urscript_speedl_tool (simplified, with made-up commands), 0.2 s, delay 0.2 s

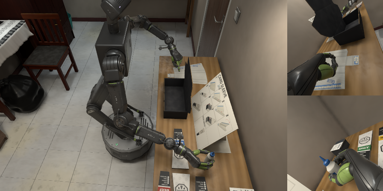R 317 999 453, 97 19 14, 15 1 -99, 31, tips 15 22 124, 21 67 125, 4 68 126, -12 68 122, -28 64 109. L 233 1063 1282, 8 99 -15, -50 17 85, 0, tips 33 -78 95, 28 -110 121, 5 -40 64, -10 -38 59, -22 -38 54. Base. Camera 1901, -3 74 67, 100 3 0

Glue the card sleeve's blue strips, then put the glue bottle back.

right: speedl(in_tool([-0.074, 0.014, 0.052, -0.01, 0.01, 0.00]), a=5)
right: rq_move(212)
right: set_thumb([0.000, 0.000, 0.000])
right: set_index([0.000, 0.000, 0.000])
right: set_middle([0.000, 0.000, 0.000])
right: set_ring([0.000, 0.000, 0.000])
right: set_little([0.000, 0.000, 0.000])
left: speedl(in_tool([0.005, -0.004, 0.052, -0.03, -0.01, 0.01]), a=5)
left: rq_move(255)
left: set_thumb([0.000, 0.000, 0.000])
left: set_index([0.000, 0.000, 0.000])
left: set_middle([0.000, 0.000, 0.000])
left: set_ring([0.000, 0.000, 0.000])
left: set_little([0.000, 0.000, 0.000])
set_base([0.000, 0.000, 0.00])
